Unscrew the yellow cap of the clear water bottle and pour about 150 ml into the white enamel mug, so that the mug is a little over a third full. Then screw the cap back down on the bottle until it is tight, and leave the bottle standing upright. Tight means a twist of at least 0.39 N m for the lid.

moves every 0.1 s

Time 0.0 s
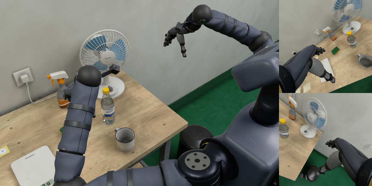C541 R540653504500600500438500578096t515488623i521606624m504606625r487607622l472604602e627640496 L450661422500600500562500422096t515512623i521394624m504394625r487393622l472396602e455655335

hold
Lm500502500
L500500500i498500500m500519499r500511501l500502501
Li496500500m500544485r500542494l502524507
Li495500500m501556462r502564467l506554496
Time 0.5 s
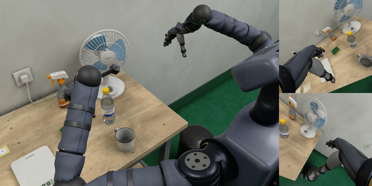C541 R540653504500600500438500578096t515488623i521606624m504606625r487607622l472604602e627640496 L450661422500600500562500422087t515512623i518395624m504426618r487420621l473409608e455655335

Lm502543456r503553448l507562468
Li498500500m502519467r502525453l504539454
Ll502513464
Lm501501493r500500492
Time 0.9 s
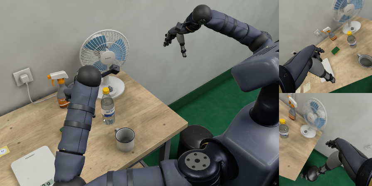C541 R540653504500600500438500578096t515488623i521606624m504606625r487607622l472604602e627640496 L450661422500600500562500422072t515512623i516395624m506456578r490460569l478461564e455655335

Lm500500496r500500497
R500500499 Ll501500498
R499502497498500501500
R496505494495501502500 Ll500500498
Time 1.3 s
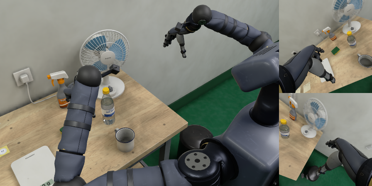C541 R539654503499600498438501578096t515488623i521606624m504606625r487607622l472604602e627640496 L450661422500600500562500422072t515512623i516395624m506456575r490460566l479461562e455655335

R493508491491502503500 Ll500500498
R490511487487503503500e496501500
R488513483484504504500e496501500
R486514479480506505500e497507501 Ll500500499
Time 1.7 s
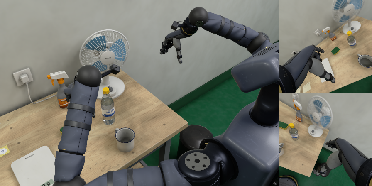C541 R534659496493597477442514580096t515488623i521606624m504606625r487607622l472604602e626641496 L450661422500600500562500422072t515512623i516395624m506456575r490460566l479461560e455656335

R485516474476507505500e496510501
R484516471473509504500e494508500
R482514468469511503500e492509500
R481510466465513503500e492513501
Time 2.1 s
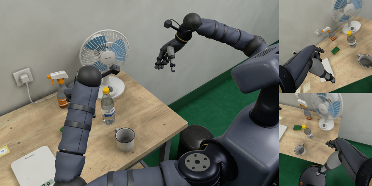C541 R526664482482579441452545575096t515488623i521606624m504606625r487607622l472604602e623645496 L450661422500600500562500422072t515512623i516395624m506456575r490460566l478461560e455656335

R481508465462515501500e493513501
R481506464459517498500e493513500
R480501466455519494500e490516499
R478496470452521491500e491515499
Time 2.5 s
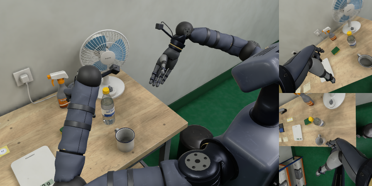C541 R517664465464531412472586542096t515488623i521606624m504606625r487607622l472604602e619651496 L450661422500600500562500422072t515512623i516395624m506456575r490460566l478461560e455656335

R477494475450522487500e492517498
R478492480448522483500e491518498
R477489487446521480500e492519497
R476491494444520476500e491521496
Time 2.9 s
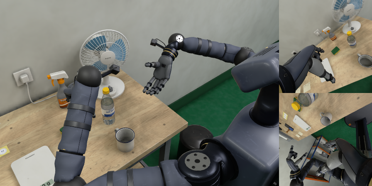C541 R506658458436478426501595470096t515488623i521606624m504606625r487607622l472604602e615659495 L450661422500600500562500422072t515512623i516395624m506456575r490460566l478461560e455656335

R475494502442519472500e492519496
R475499508440516469500e492521495
R476502514439514468500e492523494
R476507518439511467500e493522493
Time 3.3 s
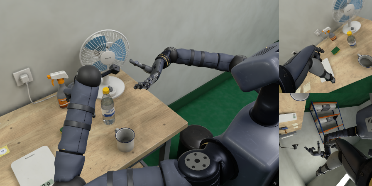C541 R494657464409469473518530406096t515488623i521606624m504606625r487607622l472604602e612667493 L450661422500600500562500422072t515512623i516395624m506456575r490460566l478461560e455655335

R477514522438508467500e493521493
R478521524437506468500e494522492
R480526525437504469500e495521492
R483530524438502472500e495520491
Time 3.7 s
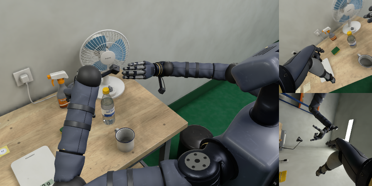C541 R484668476400503494502436423096t515488623i521606624m504606625r487607622l472604602e609676490 L450661422500600500562500422072t515512623i516395624m506456575r490460566l478461560e455655335

R485534523439501474500e495520491
R487537521440500476500e497520490
R489539519441500479500e497519490
R491540518443500481500e497518490
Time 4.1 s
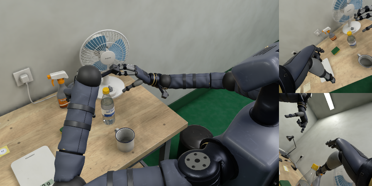C541 R479685484406527479472404501096t515488623i521606624m504606625r487607622l472604602e607684486 L450661422500600500562500422072t515512623i516395624m506456575r490460566l478461560e455655335

R494541515446500484500e498517491
R496541513449501486500e498515491
R497539511453502488500e498514491
R498537508457502490500e499513491
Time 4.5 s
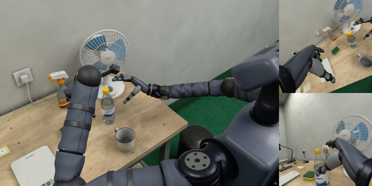C541 R477703489411522460455437564096t515488623i521606624m504606625r487607622l472604602e605690482 L450661422500600500562500422072t515512623i516395624m506456575r490460566l478461560e455655335

R500535507461502491500e499512492
R500532505465502493500e499510493
R501527504470503495500e499509494
R501524502475503495500
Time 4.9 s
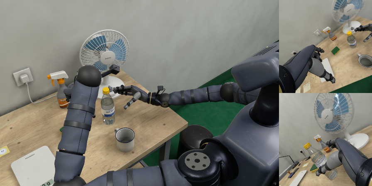C541 R477716491411509455454481587096t515488623i521606624m504606625r487607622l472604602e605695479 L450661422500600500562500422072t515512623i516395624m506456575r490460566l478461560e455655335

R501519502480502496500
R501514501485502497500
R501509501491501498500
R501504500496500499500
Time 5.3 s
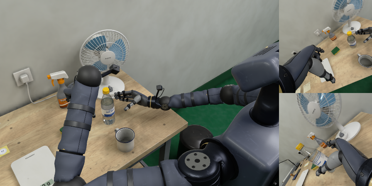C541 R477721491411504455455500589096t515488623i521606624m504606625r487607622l472604602e605697477 L450661422500600500562500422072t515512623i516395624m506456575r490460566l478461560e455655335

hold
R500500500
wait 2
R494502497t500507501i500493501m500492500r500493500l500495503
R486504493t500504501i500496501m500499500r500494500l500496502
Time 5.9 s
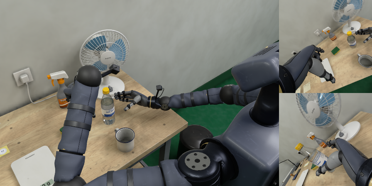C541 R477721491411504455455500589096t515489623i521604625m504605625r487605622l472604603e604697477 L450661422500600500562500422072t515512623i516395624m506456575r490460566l478461560e455655335

R477506488t500520504i500489503m500493501r500493500l500495503
R470507486t500506500i500495500m500495500r500496500l500497502
R467506484i500496500m500496500r500495500l500498501
R468504485m500496499r500497500
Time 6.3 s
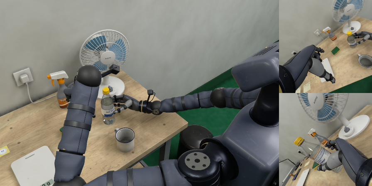C541 R465724485411504455455500589080t515501625i521595626m504598626r488598622l472597606e591697471 L450661422500600500562500422072t515512623i516395624m506456575r490460566l478461560e455655335

R473503487500501500500t500504500i500499500m500497500
R477502489t501523500i500489501m500492500
R483501491t500498500i500500499m500499500
R488500494
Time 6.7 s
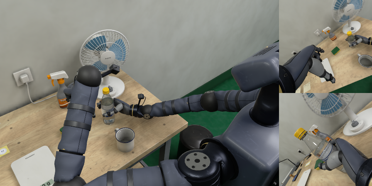C541 R454725480411503455455500589063t516512625i521589626m504592625r488596622l472597606e579695464 L450661422500600500562500422072t515512623i516395624m506456575r490460566l478461560e455655335

R494500497t499486499i500506499
hold
hold
Rt500504500i500495500m500496500r500496500l500496502
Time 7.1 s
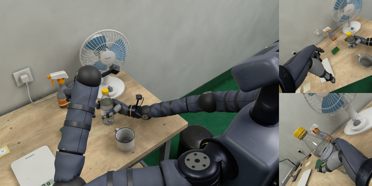C541 R453725479411504455455500590081t515499624i521595625m504595625r488596622l472597606e577695462 L450661422500600500562500422072t515512623i516395624m506456575r490460566l478461560e455655335

Rt500505500m500495500r500495500
Rt500505500i500495500m500495500r500495500l500496502
Rt500505500i500495500m500495500r500495500l500502499
Rt500505500i500495500m500495500r500495500
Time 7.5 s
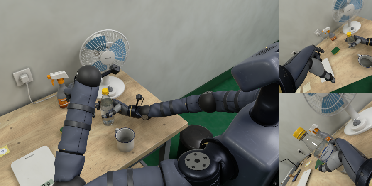C541 R453725479411504456455500590070t515504624i521589625m504589625r488590622l472593608e577695462 L450661422500600500562500422072t515512623i516395624m506456575r490460566l478461560e455655335

Rt500505500i500495500m500495500r500495500
Rt500505500i500495500m500495500r500495500
Rt500504500i500495500m500495500r500495500
Rt500504500i500495500m500495500r500495500
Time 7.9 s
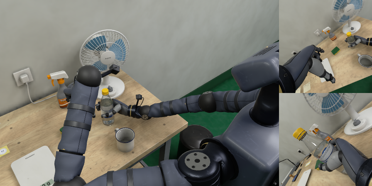C541 R453725479411504455455500590058t515510624i521583625m504583625r488584622l473593608e577695462 L450661422500600500562500422072t515512623i516395624m506456575r490460566l478461560e455655335

R500500500t500504500i500495500m500495500r500495500
Rt500504500i500495500m500495500r500495500
Rt500499500i500495500m500495500r500495500
Ri500495500m500495500r500495500
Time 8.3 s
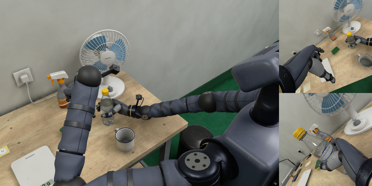C541 R453725479410504456456500590050t515512624i521577625m504577625r488578622l473594607e577695462 L450661422500600500562500422072t515512623i516395624m506456575r490460566l478461560e455655335

Ri500495500m500495500r500495500
Ri500495500m500495500r500495500
Ri500495500m500495500r500495500
Ri500495500m500495500r500495500
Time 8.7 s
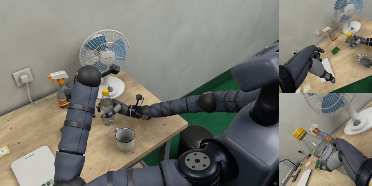C541 R453725479410504456456500590046t515510624i521571625m504571625r488572622l473594607e577695462 L450661422500600500562500422072t515512623i516395624m506456575r490460566l478461560e455655335

Ri501500500m500495500r500495500
Ri500501500m500495500r500495500
Rm500495500r500495500
Rm500495500r500495500
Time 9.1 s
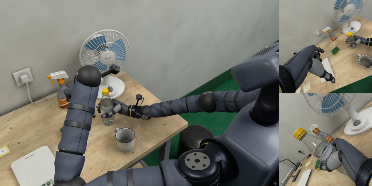C541 R453725479411504456455500590043t515510624i521571625m504565625r488566622l473594607e577695462 L450661422500600500562500422072t515512623i516395624m506456575r490460566l478461560e455655335

Rm500495500r500495500
Rm500495500r499500500
Rm500495500r500501500
Rm500495500
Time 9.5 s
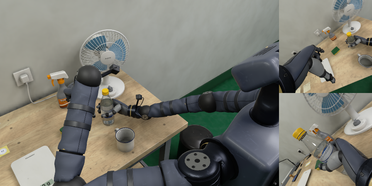C541 R453725479411504456455500590040t515510624i521571625m504559625r487564622l472594607e577695462 L450661422500600500562500422072t515512623i516395624m506456575r490460566l478461560e455655335

Rm500495500
Rt500504500i500499500m500500499r500499500l500499500
Rt501520498i500491498m500497498r500497499l500498501
Rt502536492i499483495m500493496r500496499l500497501
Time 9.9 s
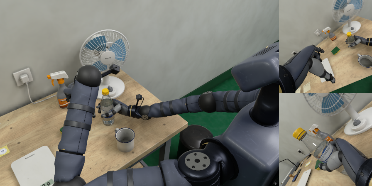C541 R453725479410504456456500590035t515513624i521569625m504557625r488564622l473592608e577695462 L450661422500600500562500422072t515512623i516395624m506456575r490460566l478461560e455655335

Rt503543487i499479493m500489495r500494498l500496501
Rt502536489m501488494r500494498l500498501
Rt502531490i500481494m501486494r500493498l500496501
Rt501527492i500483495
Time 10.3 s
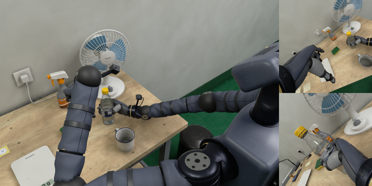C541 R453725479410504456456500590015t517528621i520562623m505553623r488561621l472589609e577695462 L450661422500600500562500422072t515512623i516395624m506456575r490460566l478461560e455655335

Rl500498501
Rr501494498l500499500
R501499500 Lt500496501i500504501
R504495499 Lt500488501i500511501
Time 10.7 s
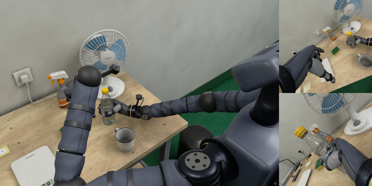C541 R453725479410504456456500590015t516527621i520561622m504553623r488559620l472586610e578695462 L450661422500600500562500422071t515512623i516395624m506456575r490460566l478461560e455655335

R509489498500499500500e518503513 Lt500489501i500512501
R519485495500495500500 Lt500487500i500514500
R529484492500491500500 Lt499488500i499513500
R539487490500485501500 Lt499487500i499512500
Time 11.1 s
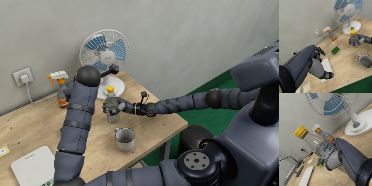C541 R460720477413504450450500587012t515528621i520559622m504550622r488557620l472586610e589696470 L450661422500600500562500422047t515496624i515413625m506456575r490460566l478461560e455655335

R546490487501480501500i500488496m501492496l500499500 Lt500493500i500506500
R549494487500477500500 Lt500495500i500503500
R550497486500475499500 Lt501495500i501506500m500500499r500500499
R550498487500474499500 Lt501480497i502521497m500500497r500500497l501499498
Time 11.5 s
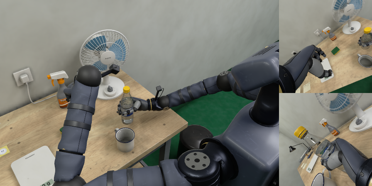C541 R481718471433503426426500567012t515528621i521559622m505550623r488558620l472585610e600681485 L450661422500600500562500422034t515487624i515420625m506456575r490460566l478461560e455655335

R549499487500473500500 Lt500497500i500505500m500500499r500500499l501500500
R545499489500475500500 Lt500504500i499494500m500500501r500500501
R539500491501478499500
R532500493501481499500
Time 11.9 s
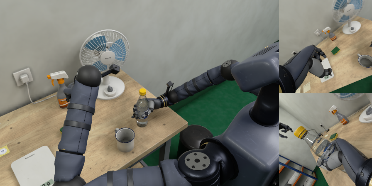C541 R501718465462503408408500538012t515528621i521559622m505550623r488558620l472585610e603671490 L450661422500600500562500422031t515485624i515422625m506456574r490460566l479461560e455655335

R526499494500484500500
R520499495500488500500
R514500497501492500500
R507499499501496500500i499489497r500496499
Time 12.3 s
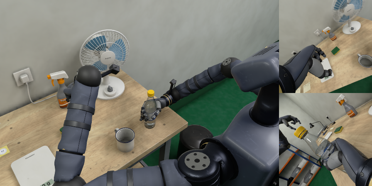C541 R511719463479503402402500522012t515528621i521559622m505550623r488558620l472585610e603669490 L450661422500600500562500422034t515487624i515420625m506456575r490460566l479461560e455655335

R502499500501498500500
hold
R500499499
hold
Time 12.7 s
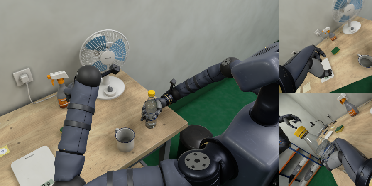C541 R512719463480503402402500520012t515528621i520560622m505550622r488557620l472585610e603669490 L450661422500600500562500422034t515487624i515420625m506456575r490460566l479461560e455655335

Rr501495498 L502501501500501499500
L505506505498503496500
L509513510496507491500
L514520516495510486500e500506516
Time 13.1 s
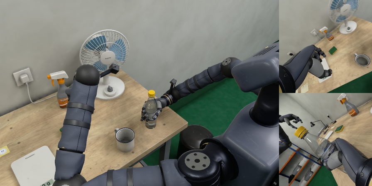C541 R512719463480503402402500520012t515528621i520560622m505550622r488557620l472585610e603669490 L453664424507600497558494419034t515487624i515420625m506456575r490460566l479461560e455656338

L519525521494513482500e500507520
L525527525494516478500e501509526
L531528528495518475500e502511530
L536527530497519472500e504512532
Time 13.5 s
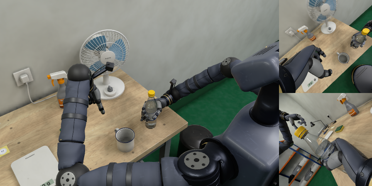C541 R512719463480503402402500520012t515528621i520560622m505550622r488557620l472585610e603669490 L464675434535592484532472410034t515487624i515420625m506456575r490460566l479461560e456660349

L538525531498518469500e507516534
L539521532500517467500e509515536
L539517533503515466500e512517536
L537513534505511467500e514517536
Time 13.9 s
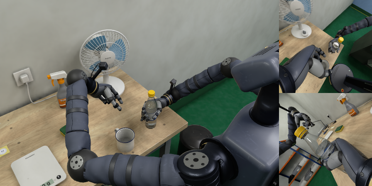C541 R512719463480503402402500520012t515528621i520560622m505550622r488557620l472585610e603669490 L482683448568566470492466406034t515487624i515420625m506456575r490460566l479461560e459667364

L533511534506508468500e516516534
L528509533507504470500e517516532
L523507532507501473500e518514529
L519506529506498476500e517513526
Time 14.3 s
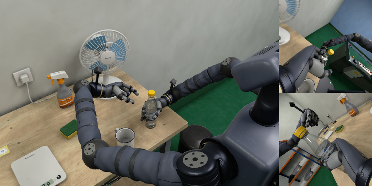C541 R512719463480503402402500520012t515528621i520560622m505550622r488557620l472585610e603669490 L495686462589534468472483405034t515487624i515420625m506456575r490460566l479461560e467673379

L514506526506496480500e516512522
L510506522505496484500e515509518
L507504518504496488500e512506514
L505503513503496492500e509506509
